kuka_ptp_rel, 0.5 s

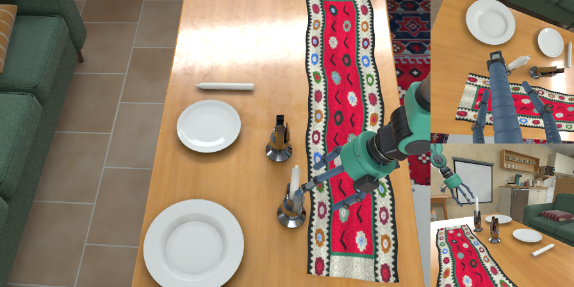R joints -2 8 63 103 0 -27 -56, 604 23 771, 54 2 -84, 72 -53 45, 106. Torso joints 149. Camera 708 576 1828, 12 -53 -84, -99 -9 -8

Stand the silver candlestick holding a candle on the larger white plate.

PTP_REL {A1 2.40, A2 11.12, A3 5.81, A4 -8.95, A5 0.07, A6 -8.55, A7 -28.93}
GRIP(103.0)
